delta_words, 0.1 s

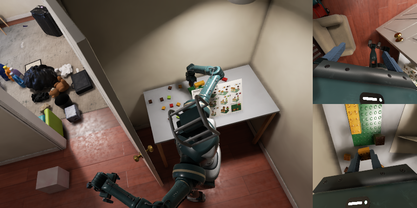R 104 1496 1197, 0 100 0, 45 0 -89, 30. L -396 1134 225, 0 100 0, 20 0 98, 110. Base. Camera 1625, -12 82 55, 99 14 0

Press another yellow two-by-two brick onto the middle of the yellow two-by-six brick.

R right 48 down 1 away 29 cw 4 close 30 L right 0 B500500500
